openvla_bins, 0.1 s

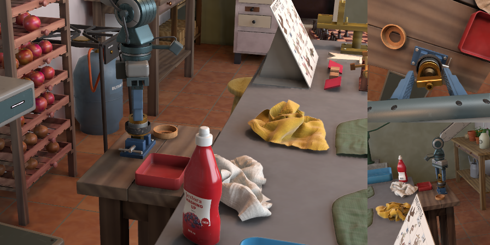R -104 -28 1367, -1 93 36, 12 36 -93, 55. Camera 565, 2 -93 -36

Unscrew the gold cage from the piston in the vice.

128 128 128 128 128 128 129
